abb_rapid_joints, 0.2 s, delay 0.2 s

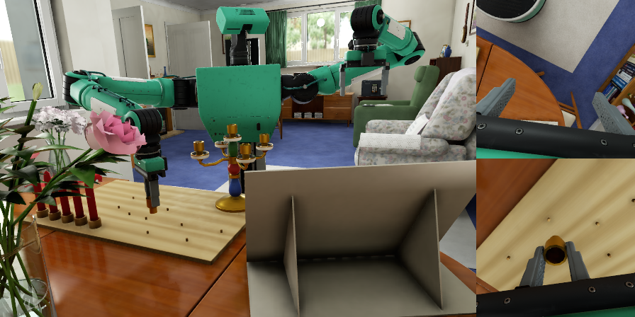R joints 100 37 -109 95 96 -77 -73, 622 -193 100, 1 0 -100, -78 -62 -1, 29. L joints 11 108 17 126 122 -101 41, 352 406 344, 0 0 -100, 0 100 0, 110. Torso joints 475. Base. Camera 1427 134 427, -96 -11 -26, -10 99 -5
T_ROB_R: MoveAbsJ [99.9,37.5,-108.6,94.7,96.5,-76.6,-73.2], vmax, fine, tool0;
T_ROB_R: g_MoveTo 29.4;
T_ROB_L: MoveAbsJ [11.2,108.3,17.4,126.4,122.2,-100.9,40.6], vmax, fine, tool0;
T_ROB_L: g_MoveTo 110.0;
Set_torso [475.1];
Set_base [0.0,0.0,0.0];

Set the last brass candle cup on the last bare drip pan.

T_ROB_R: MoveAbsJ [106.4,38.9,-104.5,104.5,101.1,-82.7,-92.7], vmax, fine, tool0;
T_ROB_R: g_MoveTo 17.5;
T_ROB_L: MoveAbsJ [11.1,108.3,17.4,126.4,122.2,-100.8,40.6], vmax, fine, tool0;
Set_base [0.1,-0.1,0.0];
